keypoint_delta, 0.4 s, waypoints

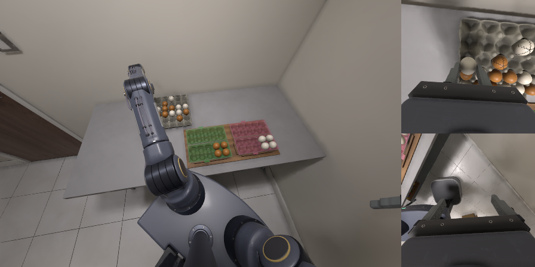R 528 412 -7, 0 100 0, 82 0 -57, 110. L -359 675 692, -1 100 0, 99 1 15, 39. Base. Head 35 58. Camera 1568, 0 85 53, 100 0 0

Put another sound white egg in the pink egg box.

R500500499501500501501500501 L566446472497500494504500507 B500500500 E500500
